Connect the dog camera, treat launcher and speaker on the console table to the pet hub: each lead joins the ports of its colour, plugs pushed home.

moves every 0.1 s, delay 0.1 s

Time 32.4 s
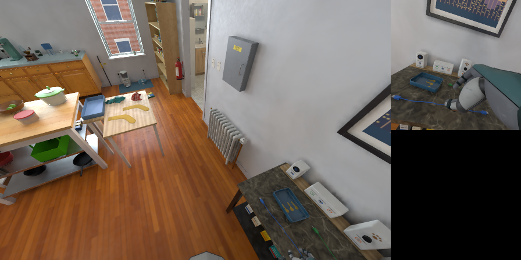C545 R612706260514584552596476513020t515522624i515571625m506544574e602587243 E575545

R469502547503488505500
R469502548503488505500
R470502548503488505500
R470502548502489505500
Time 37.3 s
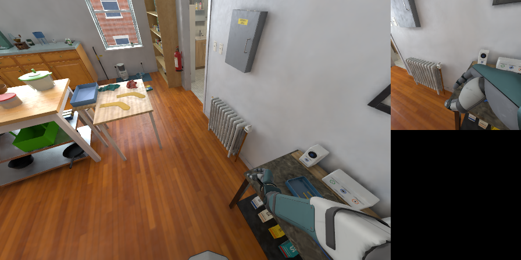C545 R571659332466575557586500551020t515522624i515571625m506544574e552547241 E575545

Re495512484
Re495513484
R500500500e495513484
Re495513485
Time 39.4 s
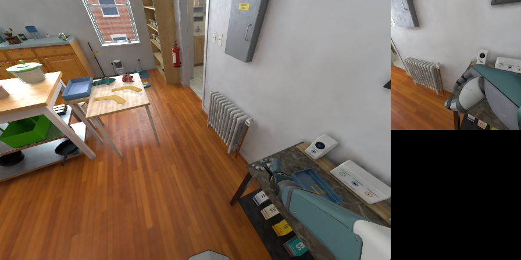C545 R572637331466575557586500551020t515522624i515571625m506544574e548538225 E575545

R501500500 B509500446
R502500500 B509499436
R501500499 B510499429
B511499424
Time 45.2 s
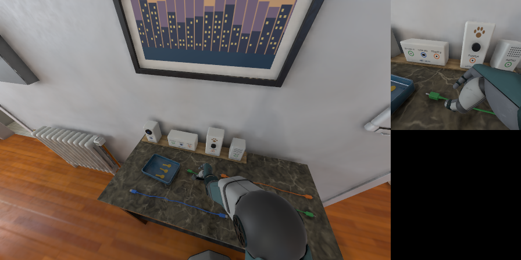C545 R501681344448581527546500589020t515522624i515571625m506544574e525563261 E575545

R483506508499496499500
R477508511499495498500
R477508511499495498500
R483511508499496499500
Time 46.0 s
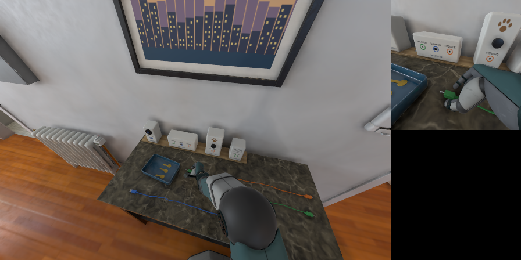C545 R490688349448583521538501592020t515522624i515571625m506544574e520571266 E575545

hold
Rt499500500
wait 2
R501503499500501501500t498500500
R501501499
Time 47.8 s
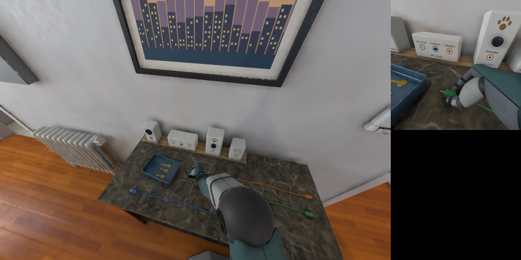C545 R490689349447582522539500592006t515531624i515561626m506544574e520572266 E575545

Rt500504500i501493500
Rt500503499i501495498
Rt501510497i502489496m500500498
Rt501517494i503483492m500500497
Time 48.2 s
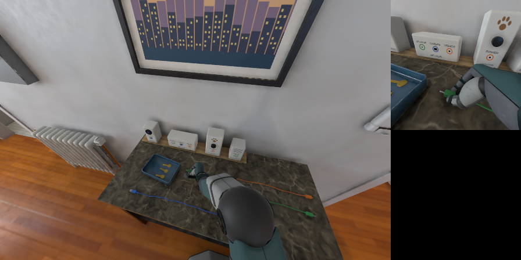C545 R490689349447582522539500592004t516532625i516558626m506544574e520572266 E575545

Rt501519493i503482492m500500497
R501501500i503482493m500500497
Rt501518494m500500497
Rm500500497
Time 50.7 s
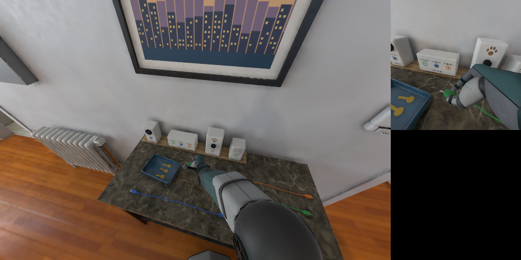C545 R490667348447582523539500592004t516532624i517558626m506545563e522558255 E575545

R500500499 B465501470
B457501464
B449502458
B442502450
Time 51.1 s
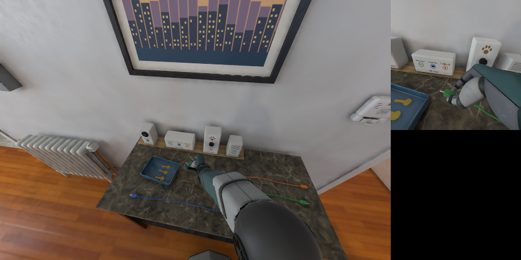C545 R490667348447582523539500592004t516532624i517558626m506545563e521558254 E575545

R500500500 B437503445
B433503441
B430504438
R500500500 B428504436
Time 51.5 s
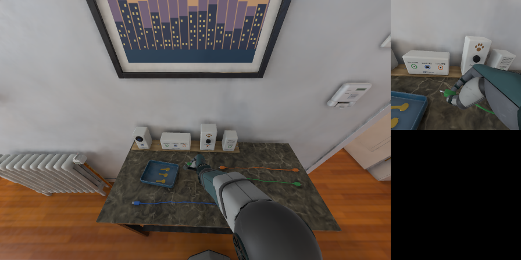C545 R490667348447582523539500592004t516532624i517558626m506545563e523558255 E575545

B427504436
B428504437
B429504437
Rt502510498i500492498 B432504440
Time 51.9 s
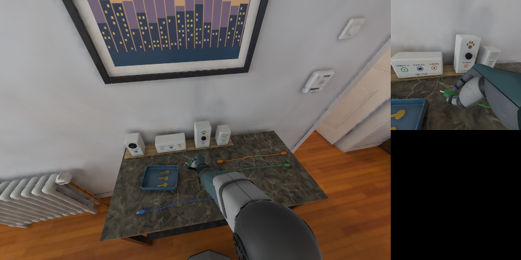C545 R491667348447582523540500592004t516532624i517558626m506545563e521558254 E575545

B436504444
B442503449
B448503455
Rt501508498i502490497 B455502461
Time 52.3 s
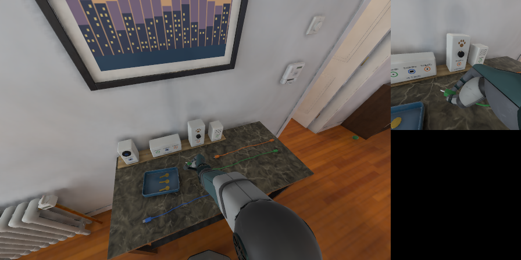C545 R491667348447582523540500592003t517534625i516559626m506545563e523558255 E575545

B463502468
R500499500 B471501477
B480501485
R499500500 B490501492
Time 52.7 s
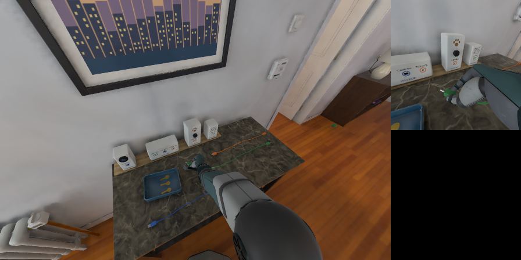C545 R491667348447582523540500592003t517533625i516559626m506545563e523558255 E575545

B492501500
B482501513
B466500528
R496499498t500509497i501489496 B455499541
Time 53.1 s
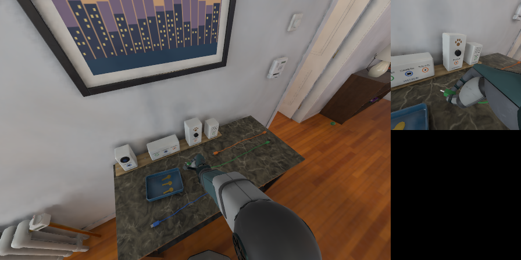C545 R489667348447582523539500592003t517533625i516559626m506545563e518558254 E575545

R498499499t501511496i502487495 B453499544
R501500500t500508497i501490497 B460499538
Ri501491497 B475499526
R502500500
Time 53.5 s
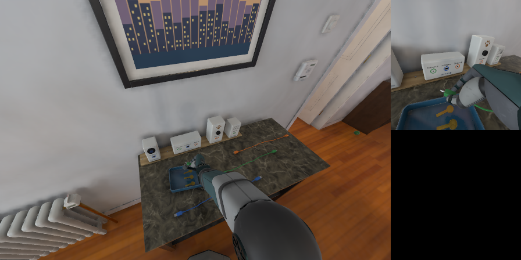C545 R490667348447582523539500592003t516533624i516558626m506545563e522558255 E575545

Rt501510497i502490497
Rt501509497i502491497
hold
Rt501509498i501491497
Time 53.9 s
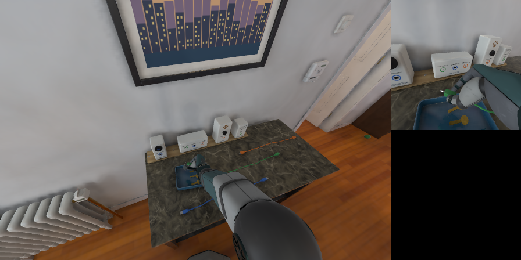C545 R490667348447582523539500592003t516533624i516558626m506545563e522558255 E575545

R501500500
hold
hold
hold
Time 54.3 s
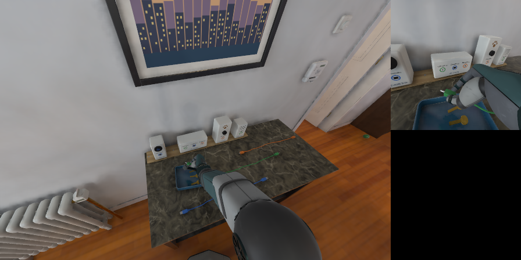C545 R490667348447582523539500592004t516533624i516558626m506545563e523558255 E575545

R500501502497503503500t501511497i502490497
R500502505494507507500t501514495i502487495
R500503507493510509500i502486495
R500503508492511509500i502485495
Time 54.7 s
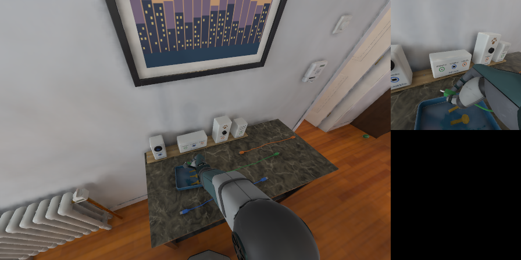C545 R490668350444580522545507589003t516533624i516558626m506545563e523559256 E575545

R501503507491511509500t501514496
R501503507491511509500
R500503508492512509500
R500503508492512508500
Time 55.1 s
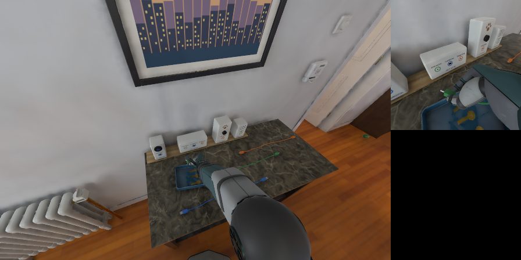C545 R490669352438575522555523580003t516533624i516558626m506545563e523560258 E575545

R500503507492512508500
R500503507492512508500
R500503507492512507500
R500503508492513507500
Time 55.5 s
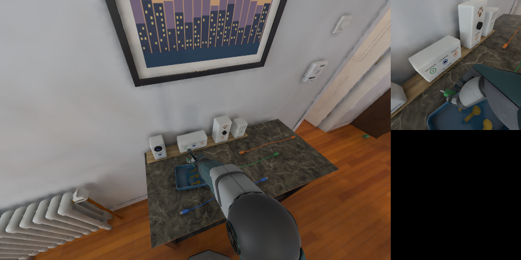C545 R489670356433570525565539566003t516534624i516558626m506545563e522563260 E575545

R500504507492513507500
R500503507492513507500
R500503507492513506500
R500503507492513506500
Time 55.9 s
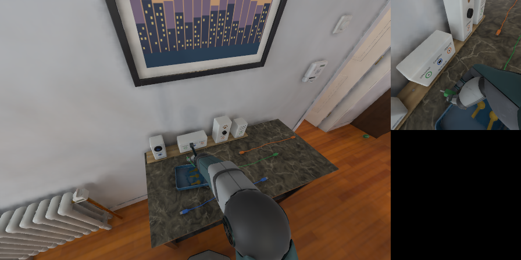C545 R489672359431566529570553548003t516534624i516558626m506545563e521566262 E575545

R499503507492514506500
R499504508492514506500
R497506513493512504500
R495508518495509503500t500514495
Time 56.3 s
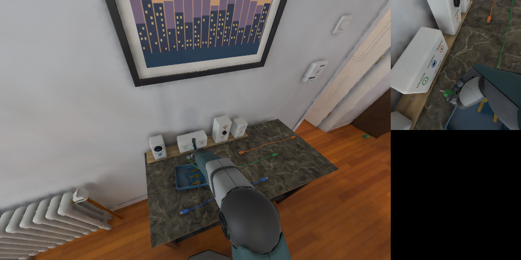C545 R488673362431564535573563527003t516534624i516558626m506545563e520570265 E575545

R494508521t500517494i503482493
R494505520t501520493i504479491
R496501513500500500500t502522492i505476490
Rt503525490i505474488
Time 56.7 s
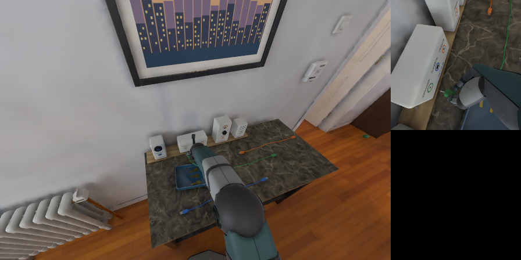C545 R486676370432564537572567518002t515534624i516558626m506545563e519578269 E575545

Rt502518494i503480492
Rt502513496i503485495
hold
hold
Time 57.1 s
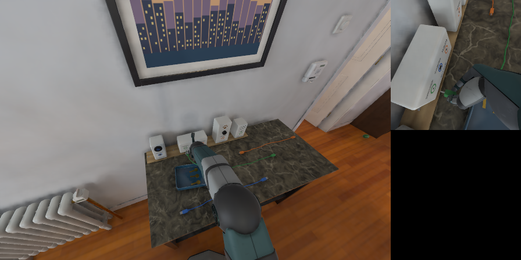C545 R485676372432564537572567518003t515534624i516558626m506545563e519579270 E575545

hold
R499500506500501500500
R498500512499501500500
R498500512
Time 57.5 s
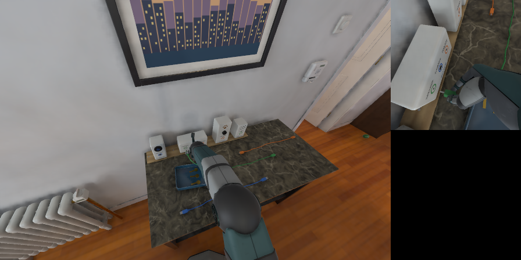C545 R485676372432563537572567518003t515533624i517558626m506545563e518580271 E575545

R498500509
R497499507
R497500507
hold
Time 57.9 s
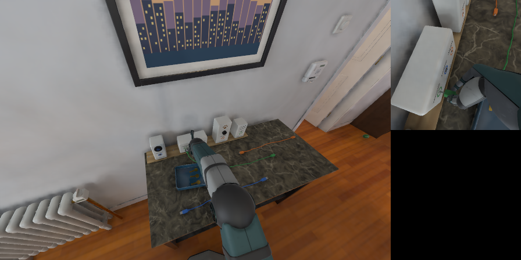C545 R484676377433564537572567516003t515534624i517558626m506545563e518586273 E575545

Rt503515495i502483493
Rt504518494i502480492
Rt504521492i503478490
Rt505524491i505476489
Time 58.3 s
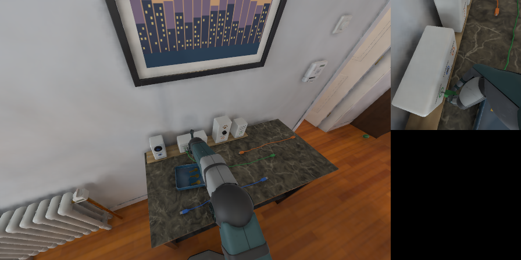C545 R484676378433564537572567517003t515534624i516558626m506545563e518586273 E575545

Rt505527489i505473487
Rt506529487i506471485
hold
hold
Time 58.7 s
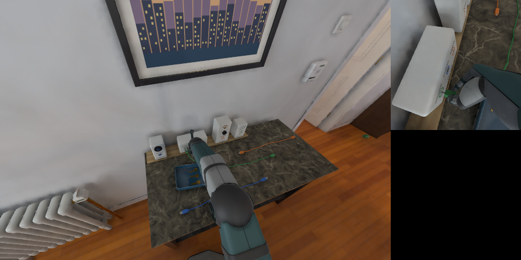C545 R484676378433564537572567517002t515534624i516557626m506545563e518586273 E575545

R498499502t506531485i507468483
R497498503t506532485
R496497504
R495498506
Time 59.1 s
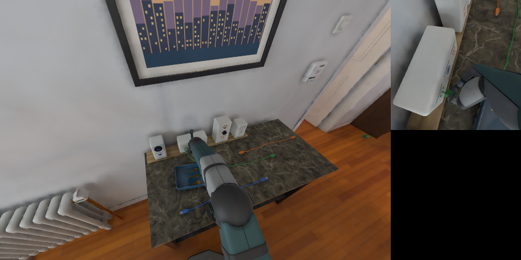C545 R483676378433564537572567516002t515535624i516557626m506545563e517586273 E575545

R495499507
R495498508
R494498509501499500500
R494498509
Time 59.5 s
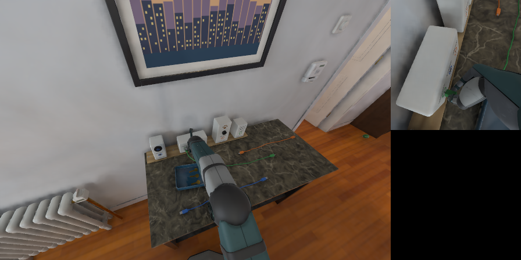C545 R482676380433564536572567516001t514535624i516558626m506545563e517589274 E575545

R495499507
R496498506
hold
Rt506530486i507466482
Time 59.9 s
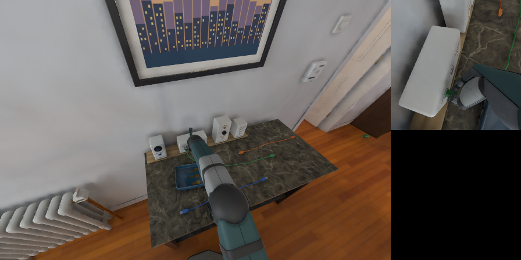C545 R482676381432564536573567517001t513536623i516558626m506545563e517591275 E575545

hold
hold
R497499502
R499499500
R500500498
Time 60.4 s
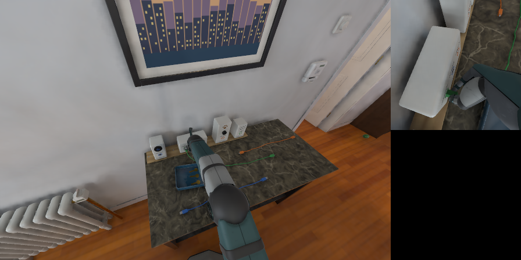C545 R482676381432564536572567517001t512536623i516558626m506545563e517590275 E575545

R500500497
R500500498500501500500
R500500498
R500499498500500500500
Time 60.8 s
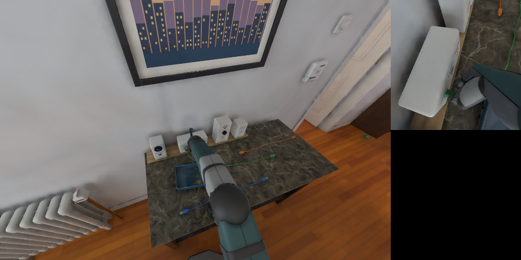C545 R483676380432564537572567516001t513535623i516558626m506545563e517589274 E575545

Rt505528488i506469484
Rt505531486i506466482
hold
Rt504524491i505474488
Rt501508498i501491497
Rt500499500i500501500
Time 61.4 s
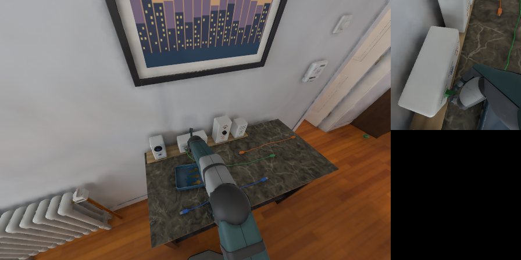C545 R483676380432564537572567517002t513534624i516558626m506545563e517589274 E575545

Rt500497500i500503500
Rt500495500i499504500
Rt501491500i499509499m500499505
Rt501494500m500499504
